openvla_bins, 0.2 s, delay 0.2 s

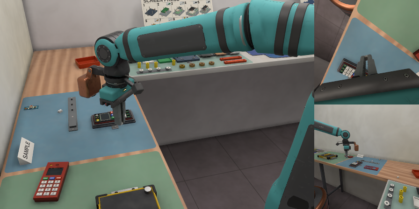R -114 46 895, 0 87 49, -48 43 -76, 8. Camera 1372, 0 -87 -49

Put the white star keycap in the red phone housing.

130 120 143 127 154 143 17
